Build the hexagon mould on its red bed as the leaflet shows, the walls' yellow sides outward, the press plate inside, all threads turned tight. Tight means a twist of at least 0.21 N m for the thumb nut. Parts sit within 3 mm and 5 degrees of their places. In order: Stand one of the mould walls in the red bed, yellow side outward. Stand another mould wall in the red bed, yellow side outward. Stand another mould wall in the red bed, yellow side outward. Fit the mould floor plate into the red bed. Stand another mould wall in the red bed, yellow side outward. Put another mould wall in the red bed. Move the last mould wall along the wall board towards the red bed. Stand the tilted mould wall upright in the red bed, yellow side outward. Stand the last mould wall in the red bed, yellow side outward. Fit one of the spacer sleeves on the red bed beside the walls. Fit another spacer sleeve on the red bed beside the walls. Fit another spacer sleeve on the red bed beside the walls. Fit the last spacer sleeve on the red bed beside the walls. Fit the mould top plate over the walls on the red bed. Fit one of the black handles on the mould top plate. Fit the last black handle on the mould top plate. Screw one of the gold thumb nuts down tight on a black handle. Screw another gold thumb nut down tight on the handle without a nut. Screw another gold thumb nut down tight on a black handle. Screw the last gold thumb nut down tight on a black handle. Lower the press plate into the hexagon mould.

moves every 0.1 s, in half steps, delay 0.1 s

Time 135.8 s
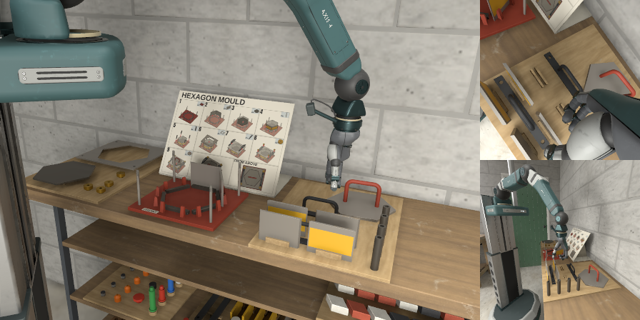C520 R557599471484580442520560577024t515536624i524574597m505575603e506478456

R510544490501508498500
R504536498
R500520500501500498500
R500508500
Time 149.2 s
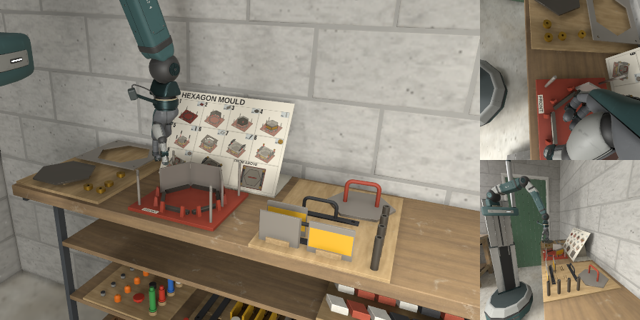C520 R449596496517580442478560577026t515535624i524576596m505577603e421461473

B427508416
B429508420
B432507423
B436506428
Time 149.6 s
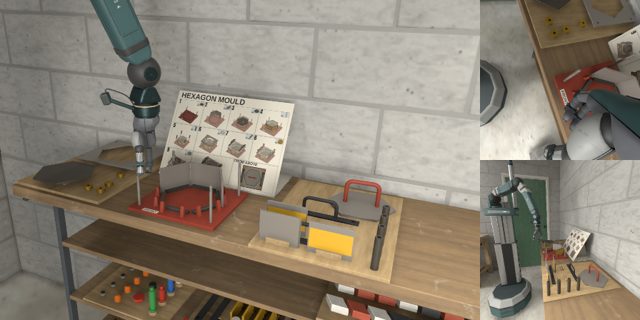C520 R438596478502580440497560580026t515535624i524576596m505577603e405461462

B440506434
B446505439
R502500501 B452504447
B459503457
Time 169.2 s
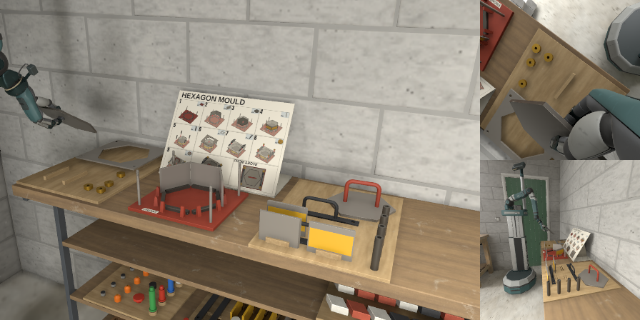C520 R360582566552529581494595470002t514548622i516565624m504565625e320453521

hold
hold
B502500501
Rt504527483i504474489 B507500502
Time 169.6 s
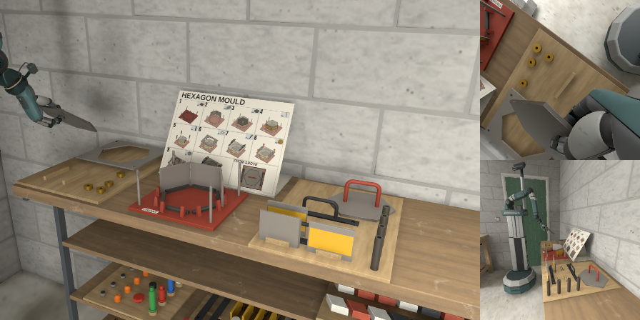C520 R360582566552529581494595470002t514548622i516565624m504565625e320453521

B516500504
B525500506
B534500509
B541500511
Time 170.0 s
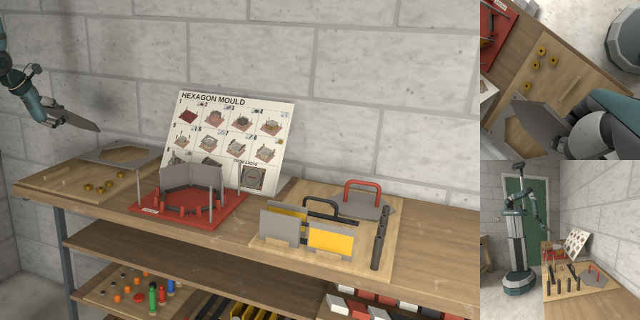C520 R366582563551529581495595470002t514548622i516565624m503565625e327453517

B549501513
B555501515
R498496499503500500500 B561501516
B565501516
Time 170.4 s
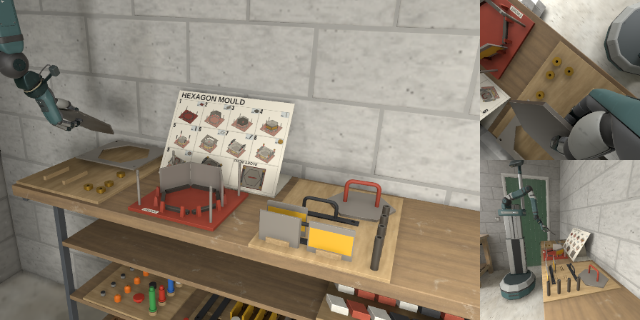C520 R382582557547528583496595470002t514548622i516565624m503565625e344453509

B570501517
B573501518
Rt503527484i504473489 B575501519
B575502520
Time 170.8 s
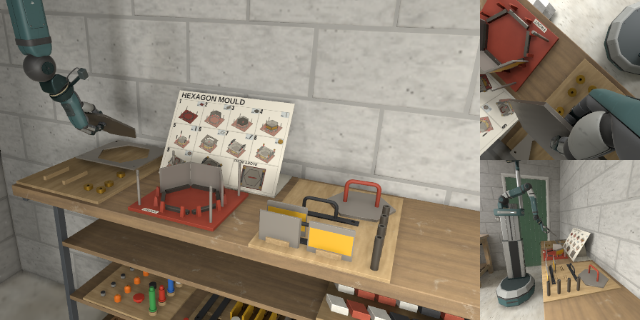C520 R403582549543528586497595470002t514548622i518565625m504566625e368453500

B575501519
R494494501i496480492m500487494 B574501518
Rt507528483i495486494m500484493 B571501518
B568501519
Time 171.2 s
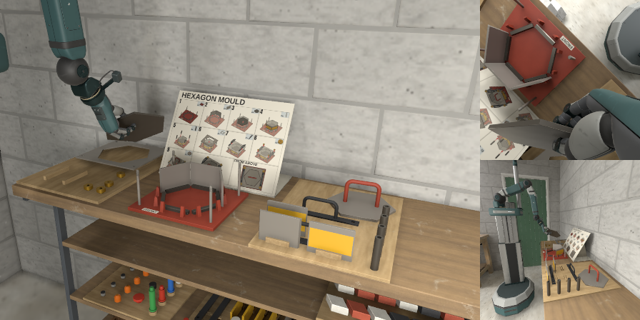C520 R425582543538528588499595470001t508549621i522560624m504570626e392453491

Rt511527484i498484493m500482493 B564501516
B559501515
Rt512527484i498482492 B552501513
B545501511
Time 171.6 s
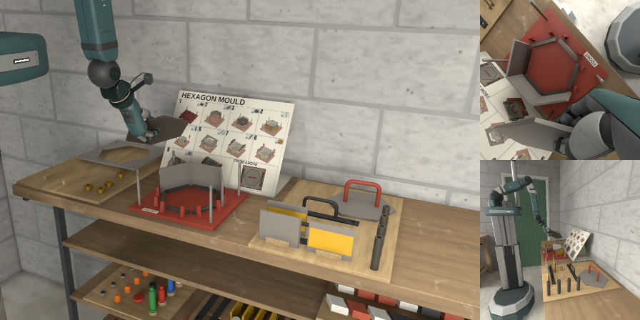C520 R443582538534528590500595470001t509549621i521561624m503569625e413453486

R494494501503500500500 B538501509
Rt513527484 B530501507
B521500504
Rt514527483 B512500502
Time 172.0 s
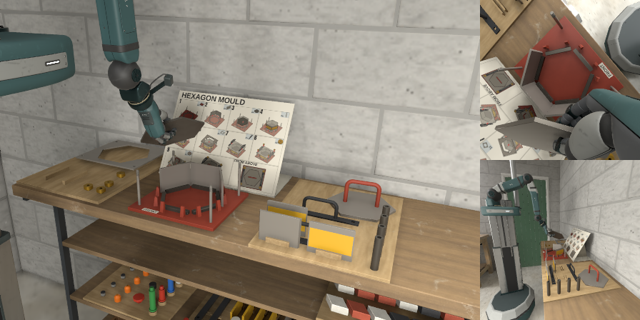C520 R453582536532528590501595470002t509549621i521561624m503569625e424453483

hold
hold
Rt515527483i499481492
hold
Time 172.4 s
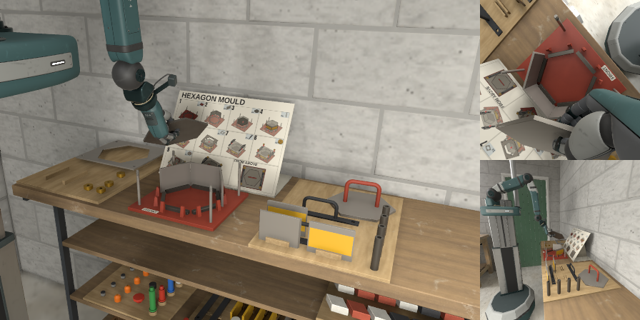C520 R453582536532528590501595470002t510549621i521561624m503569625e425453483

R497496498
hold
hold
Rt515528483
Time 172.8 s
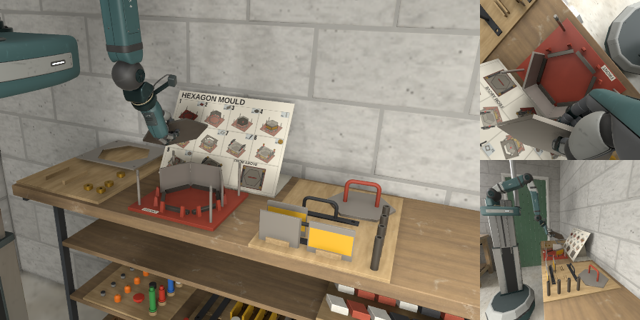C520 R453582536532528590501595470002t511549621i521562624m503569625e425453483

hold
hold
R502498484506502499500t516528482
R507500470507504498500
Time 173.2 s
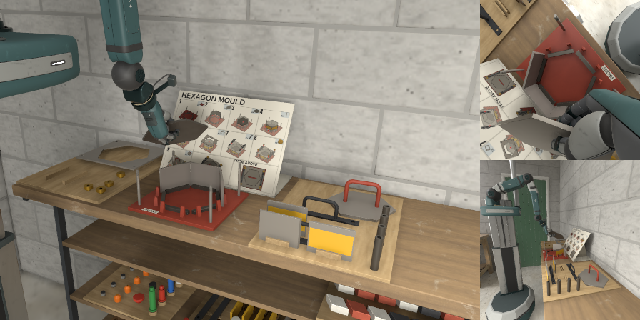C520 R454582535533527590502596471002t512548622i521562624m503569625e425453483

R511506453510508497500
R515506444512510497500
R516510436514512495500
R517514435515512494500t512528482i499478491m501485494
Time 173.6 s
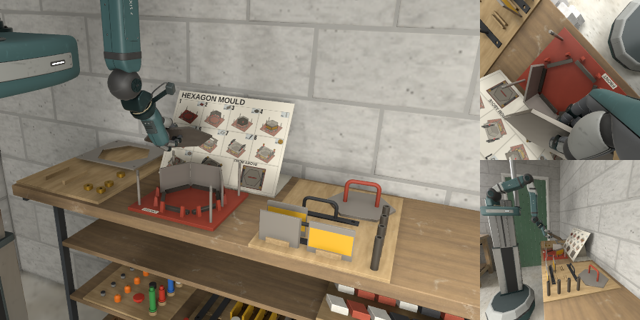C520 R457584525539521590503597476003t516548622i521563625m503568625e430457482

R513522442512510494500
R512532451511508496500
R507540468508506496500
R503546480
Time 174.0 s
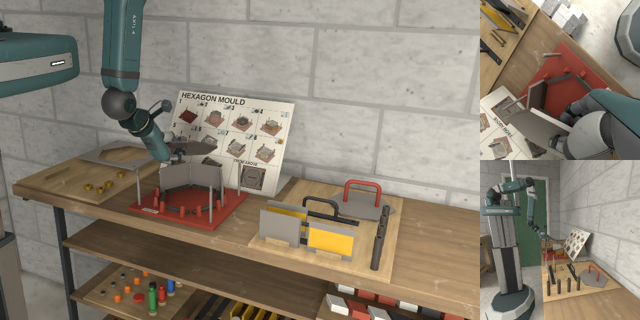C520 R461591515545514588505598482003t516548622i524563625m504568625e436467482

R500548490
R498548496503500500500
R498548499
R498546499
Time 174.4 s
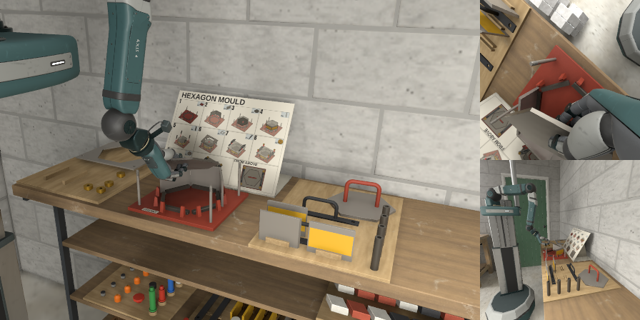C520 R461601514546513588506598483003t517548622i524563625m503568625e438479483

R497538500
R496528499
R496514499
hold
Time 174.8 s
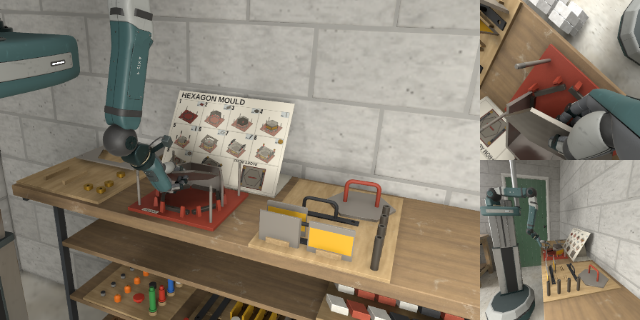C520 R461609514546513588506598483003t517548622i524563625m503568625e438486484

hold
hold
R502498504498500503500
R507502508494500508500
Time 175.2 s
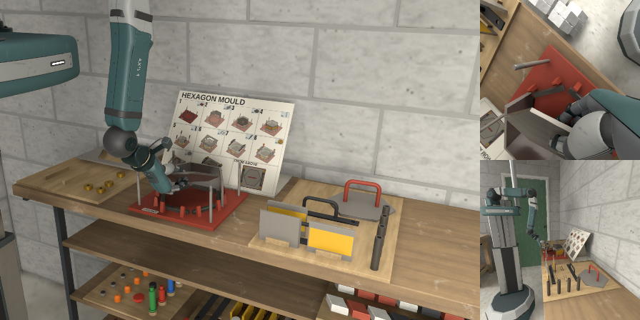C520 R461609514546514588505598481003t517548622i524563625m503568625e438486484

R512504514490502510500
R514506515487500510500i496477490m501484494
R512506511488500509500
R507506508492500507500
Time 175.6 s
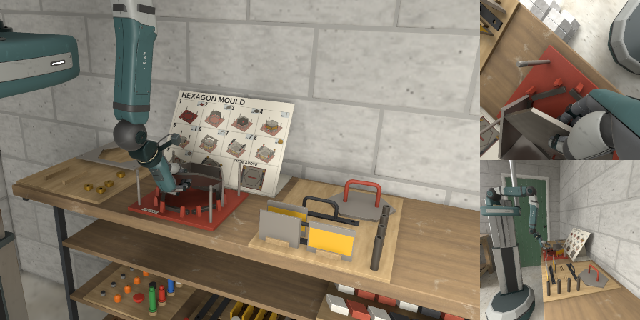C520 R464612516545526585498596472003t516548622i519563624m504568625e439482483

R504508505
R502508504i502478491
R501506506502500501500
hold
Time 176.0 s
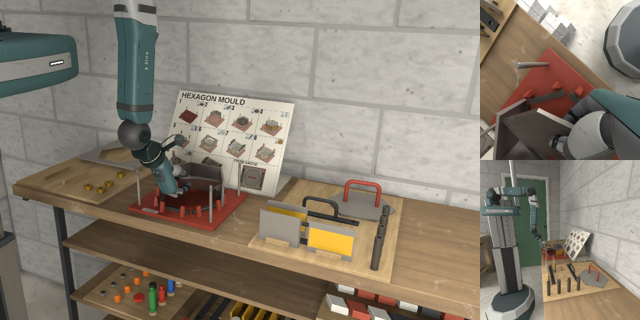C520 R465614516545529584497595470002t516548622i519563624m504567625e439483483

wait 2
Rt501487503i500505500m500496501
Rt504477503i499507499m500494501
Rt508474504i499509499m500493501
R498502506500500500500t502475502i499506500m501489499
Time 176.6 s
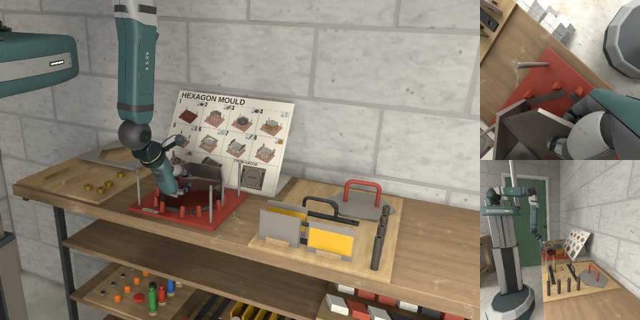C520 R465614516545528584496595470019t519534624i518568624m504569627e439483483

Rt496480500i500499501m501487497
Rt493490499i501495501m501488496
Rt495497500m500489496
Rt498501500i500497500
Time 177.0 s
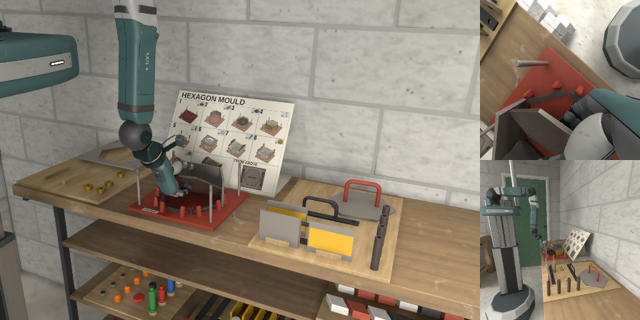C520 R465614516545529584496595469039t516513625i519568625m505565628e439483483

hold
Ri500499500
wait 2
R494502505503498500500
R488508509504498498500
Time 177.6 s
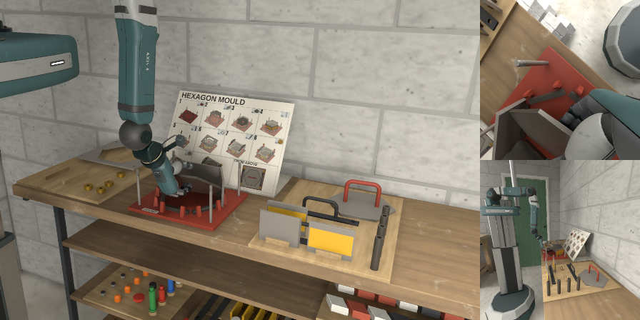C520 R465614517545528585497595470036t516514625i519566624m504565627e439484483

R484510511505496496500
R484510511505496496500
hold
R494502505
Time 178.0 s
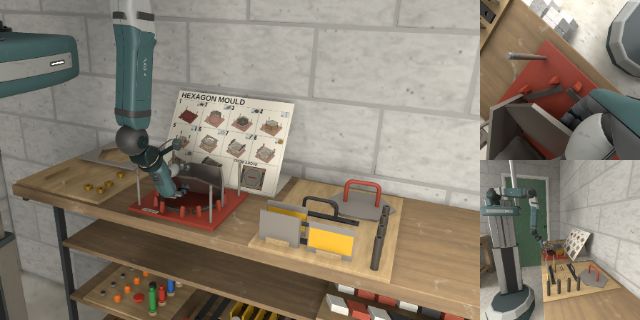C520 R462616518544526586499596472035t516514625i519566624m504563627e438487484

hold
hold
Rt500509499i502498501m500497499
hold
Rt500509500i502497501
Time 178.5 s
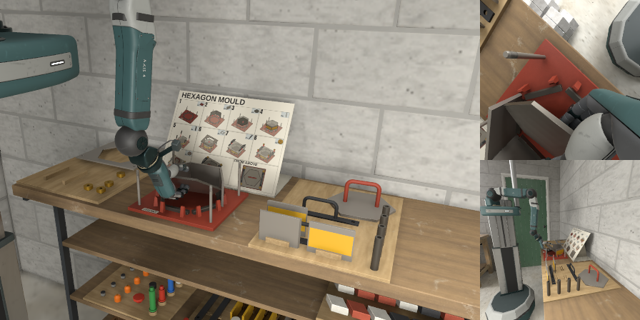C520 R462616518544526586499596472030t516520624i520565626m504565627e438487484

Rt499506500i501500500m500496498
Rt499505500
Rt500506499m500496498
Rt500506500m500496499
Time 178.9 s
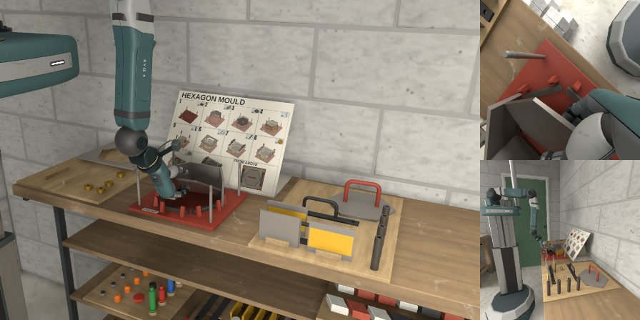C520 R462616518544526586499596472025t515527624i521567626m504567627e438487484

Rt500505500m500497499
Rt500504500
Rt500504500
Rt500504500
